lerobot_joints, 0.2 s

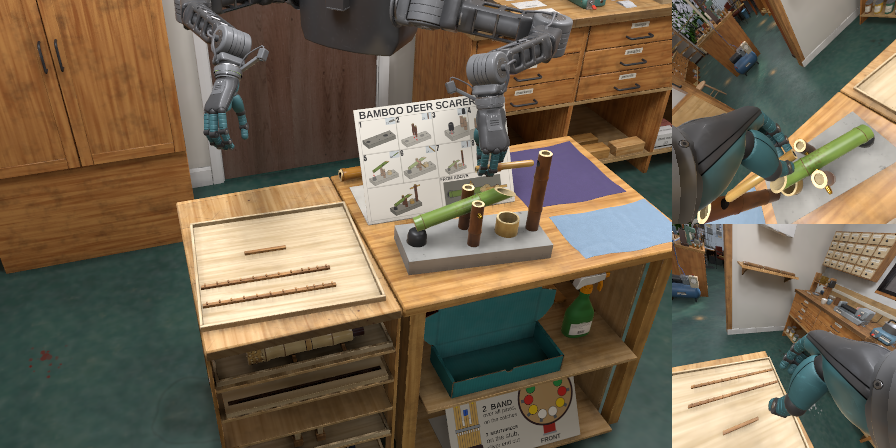R joints 94 15 -91 75 63 -57 71, 679 65 1037, 6 31 -95, 100 5 8, 48, tips 15 15 124, 21 78 126, 4 78 125, -13 79 121. L joints 117 102 -113 112 66 -80 50, 414 564 969, -19 -10 -98, -76 -61 21, 11, tips 15 -34 125, 23 -61 125, 6 -60 125, -10 -43 56. Torso joints 388. Base. Camera 1744 968 1786, -70 -42 -58, -51 86 -2
{"right_j1.pos": 93.8, "right_j2.pos": 15.0, "right_j3.pos": -90.9, "right_j4.pos": 74.7, "right_j5.pos": 63.4, "right_j6.pos": -56.6, "right_j7.pos": 71.2, "right_grip.pos": 50, "right_thumb_x.pos": 15.1, "right_thumb_y.pos": 15.2, "right_thumb_z.pos": 124.4, "right_index_x.pos": 21.4, "right_index_y.pos": 78.0, "right_index_z.pos": 125.6, "right_middle_x.pos": 4.2, "right_middle_y.pos": 77.9, "right_middle_z.pos": 125.3, "right_ring_x.pos": -12.9, "right_ring_y.pos": 78.8, "right_ring_z.pos": 121.4, "left_j1.pos": 116.5, "left_j2.pos": 101.7, "left_j3.pos": -112.7, "left_j4.pos": 112.1, "left_j5.pos": 66.3, "left_j6.pos": -80.4, "left_j7.pos": 49.9, "left_grip.pos": 11, "left_thumb_x.pos": 15.0, "left_thumb_y.pos": -34.4, "left_thumb_z.pos": 124.6, "left_index_x.pos": 23.0, "left_index_y.pos": -60.5, "left_index_z.pos": 125.3, "left_middle_x.pos": 6.4, "left_middle_y.pos": -60.2, "left_middle_z.pos": 125.1, "left_ring_x.pos": -9.9, "left_ring_y.pos": -42.9, "left_ring_z.pos": 55.7, "t1.pos": 387.6, "forward.pos": 0.0, "left.pos": 0.0, "turn_left.pos": 0.0}

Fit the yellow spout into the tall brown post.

{"right_j1.pos": 93.8, "right_j2.pos": 15.0, "right_j3.pos": -90.9, "right_j4.pos": 74.7, "right_j5.pos": 63.4, "right_j6.pos": -56.6, "right_j7.pos": 71.2, "right_grip.pos": 50, "right_thumb_x.pos": 15.2, "right_thumb_y.pos": 14.7, "right_thumb_z.pos": 124.4, "right_index_x.pos": 21.4, "right_index_y.pos": 77.8, "right_index_z.pos": 125.6, "right_middle_x.pos": 4.2, "right_middle_y.pos": 77.8, "right_middle_z.pos": 125.2, "right_ring_x.pos": -12.8, "right_ring_y.pos": 79.0, "right_ring_z.pos": 121.4, "left_j1.pos": 116.5, "left_j2.pos": 102.2, "left_j3.pos": -112.6, "left_j4.pos": 112.2, "left_j5.pos": 66.4, "left_j6.pos": -80.2, "left_j7.pos": 49.7, "left_grip.pos": 0, "left_thumb_x.pos": 16.2, "left_thumb_y.pos": -49.2, "left_thumb_z.pos": 120.0, "left_index_x.pos": 22.0, "left_index_y.pos": -53.6, "left_index_z.pos": 123.2, "left_middle_x.pos": 5.4, "left_middle_y.pos": -52.6, "left_middle_z.pos": 122.3, "left_ring_x.pos": -9.9, "left_ring_y.pos": -42.5, "left_ring_z.pos": 56.0, "t1.pos": 387.6, "forward.pos": -0.1, "left.pos": 0.2, "turn_left.pos": 0.0}
